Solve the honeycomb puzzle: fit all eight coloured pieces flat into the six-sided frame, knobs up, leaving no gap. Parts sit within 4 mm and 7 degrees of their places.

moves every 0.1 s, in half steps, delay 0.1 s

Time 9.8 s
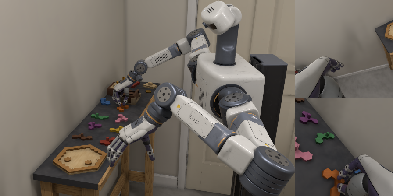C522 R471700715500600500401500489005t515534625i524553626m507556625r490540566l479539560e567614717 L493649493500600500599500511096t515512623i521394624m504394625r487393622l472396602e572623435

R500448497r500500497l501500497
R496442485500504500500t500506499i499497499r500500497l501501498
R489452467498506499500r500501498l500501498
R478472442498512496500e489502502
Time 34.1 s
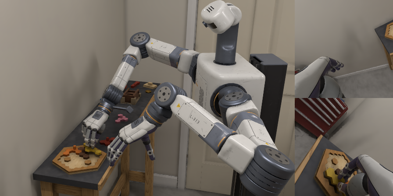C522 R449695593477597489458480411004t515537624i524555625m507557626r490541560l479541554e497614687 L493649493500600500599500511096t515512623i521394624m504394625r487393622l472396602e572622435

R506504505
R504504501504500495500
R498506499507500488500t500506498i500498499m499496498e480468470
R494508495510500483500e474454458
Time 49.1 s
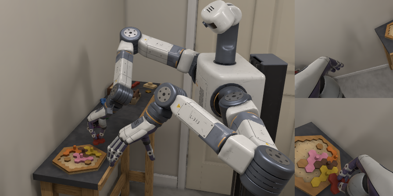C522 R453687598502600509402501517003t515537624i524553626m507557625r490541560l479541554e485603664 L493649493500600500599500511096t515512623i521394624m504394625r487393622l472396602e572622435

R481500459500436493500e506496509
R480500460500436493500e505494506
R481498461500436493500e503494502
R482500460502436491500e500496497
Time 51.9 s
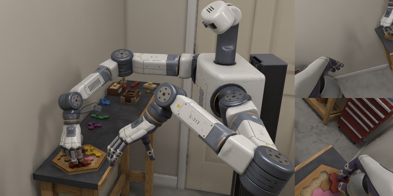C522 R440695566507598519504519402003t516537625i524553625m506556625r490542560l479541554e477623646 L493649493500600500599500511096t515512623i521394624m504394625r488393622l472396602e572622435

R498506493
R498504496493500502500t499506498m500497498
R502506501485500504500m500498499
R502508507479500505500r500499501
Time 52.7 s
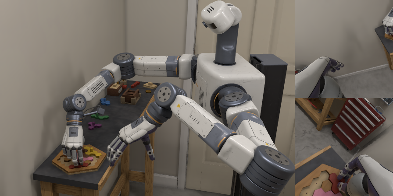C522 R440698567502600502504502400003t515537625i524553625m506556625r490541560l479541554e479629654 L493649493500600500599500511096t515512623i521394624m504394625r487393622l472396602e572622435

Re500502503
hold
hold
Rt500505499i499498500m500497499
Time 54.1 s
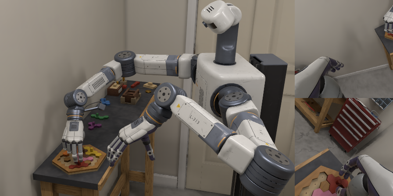C522 R440692568502600499502499400025t515526625i524566626m506566625r490542562l478541557e480627658 L493649493500600500599500511096t515512623i521394624m504394625r487393622l472396602e572622435

R504494585503542500500r500500502l500499501e536456579
R504498602501552498500t500501500e548456590
R505500608500554500500r500499501e553464586
R505498608502554501500r500499501l501500501e558460580
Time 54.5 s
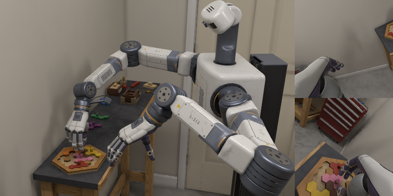C522 R440690584502600499474500403023t515528624i524566626m506566625r490542565l478540558e487619674 L493649493500600500599500511096t515512623i521394624m504394625r487393622l472396602e572622435

R504500610503556500500e558464570
R504500610501558498500r500499501l501499501e560472564
R505500608500556500500
R505500608500556500500
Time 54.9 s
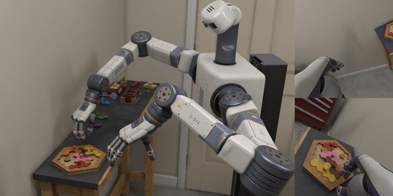C522 R441689607501600499438500421022t515529624i524566626m506566625r490540566l479540559e499612689 L493649493500600500599500511096t515512623i521394624m504394625r487393622l472396602e572622435

R502500611503556500500
R502500611503556500500
R504500610502558501500
R505502608502556501500e560512537
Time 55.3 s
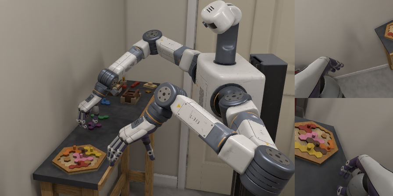C522 R441689630500600500412500452022t515529624i524566626m506566625r490540566l479539560e513613702 L493649493500600500599500511096t515512623i521394624m504394625r487393622l472396602e572622435

R504504605501554498500
R502514588501546498500
R502526568502534501500
R500528540502520501500
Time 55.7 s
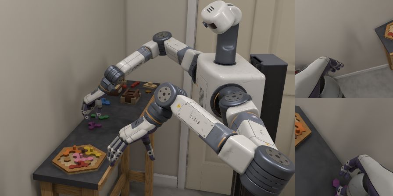C522 R442691651500600500401500488022t515529624i524566626m506566625r490540566l479539560e524617709 L493649493500600500599500511096t515512623i521394624m504394625r487393622l472396602e572622435

R501524518e503516502
R499512504501504498500
hold
hold
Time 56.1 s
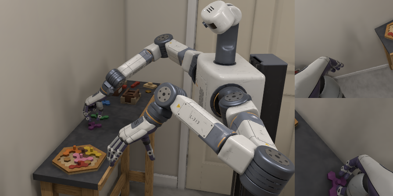C522 R442695657500600500400500498022t515529624i524566626m506566625r490540566l479539560e526619709 L493649493500600500599500511096t515512623i521394624m504394625r487393622l472396602e572622435

hold
R501514498t500505500i500494500m500495500
R501528498
R500526500t500505500i499493500m500495500
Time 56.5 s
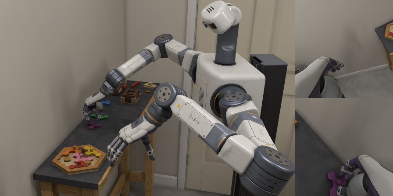C522 R442695657500600500400500498022t515529624i524566626m506565625r490540566l479539560e525619709 L493649493500600500599500511096t515512623i521394624m504394625r487393622l472396602e572622435

R500514500t500504500i499493500m500495500
Rt500504500i500494500m500495500
Rt500504500i500493499m500495500
R500500500t500501500i500494499m500495500
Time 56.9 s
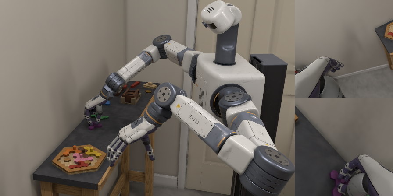C522 R442700657500600500400500498007t515535625i524556626m506558626r490540566l479539560e524620709 L493649493500600500599500511096t515512623i521394624m504394625r487393622l472396602e572622435

Rt500504499i499497499m500498499
Rt501507498m500498498r500500498l500501498
R500496500r500500497l500500497
R500472500t501508498i500497499m500497499r500500497
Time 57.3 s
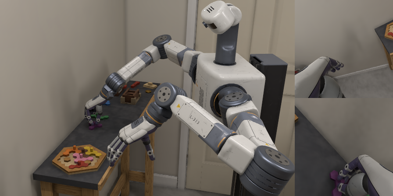C522 R442700657500600500400500498004t515536625i524553626m506556626r490540566l479539559e524620709 L493649493500600500599500511096t515512623i521394624m504394625r487393622l472396602e572622435

R500446497t500507498i499496499m500496499r500500497l500500498
R496438485500504500500
R494450468498512499500t500506498i499496499m500495498r500501498l501501498
R485472439498522496500
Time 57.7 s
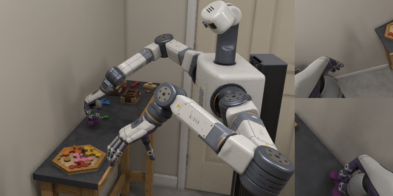C522 R442691656500600500400500499003t515537624i524553626m506557626r490540562l478539556e526619709 L493649493500600500599500511096t515512623i521394624m504394625r487393622l472396602e572622435

R479492417498530493500e414478451
R475500399497534490500e393474429
R474500394497538490500
R476500391499540492500
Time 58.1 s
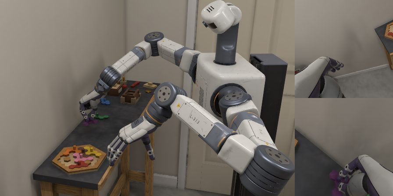C522 R438687640504600498402505519003t515536624i524553626m506556626r490541561l479540555e510615700 L493649493500600500599500511096t515512623i521394624m504394625r488393622l472396602e572622435

R476500391499540492500
R475500389500538490500e411494385
R474500391500538490500e421494377
R474500391500540490500
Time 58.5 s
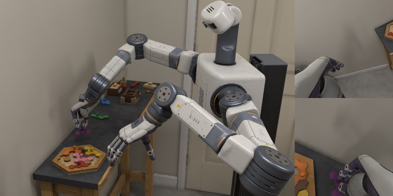C522 R434687617510599495412511546003t515536624i524553626m506556626r490541561l479540555e490613678 L493649493500600500599500511096t515512623i521394624m504394625r488393622l472396602e572623435

R475502392501538488500
R478504399503536490500
R479506410502532491500
R486506435500522493500e483512415
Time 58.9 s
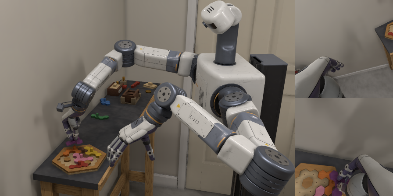C522 R429688594516598492429517568003t515536624i524553626m506556626r490541561l479540555e478615652 L493649493500600500599500511096t515512623i521394624m504394625r488393622l472396602e571623435

R491506458500514497500e492504444
Rt502506498r500501499l500500499e497502473
R498502496500502500500
hold
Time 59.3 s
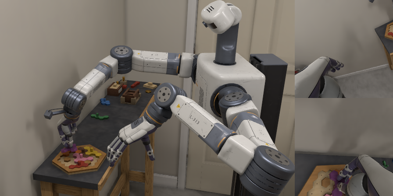C522 R427689584518598490438519576003t515536624i524553626m506556626r490541561l479540554e476617639 L493649493500600500599500511096t515512623i521394624m504394625r487393622l472396602e572622435

R500500500
hold
hold
hold
R498502499501496506500
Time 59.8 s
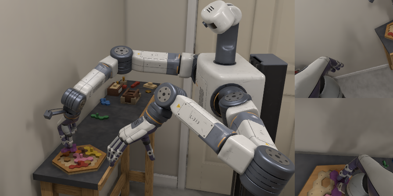C522 R427689584518598490438519576003t516536624i524553626m506556626r490541560l479540554e476617638 L493649493500600500599500511096t515512623i521394624m504394625r487393622l472396602e572622435

R497508498503492510500
R498520499
R500528500
R500526500
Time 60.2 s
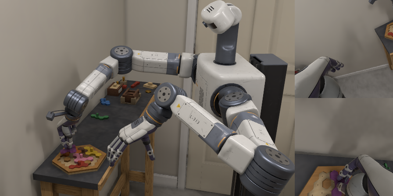C522 R426691584514599492435515574003t516536624i524553626m506556626r490541560l479540554e476618639 L493649493500600500599500511096t515512623i521394624m504394625r487393622l472396602e572622435

R499520502
R496510502
R495504504500500503500t500506499i499498499
R499506502504498508500
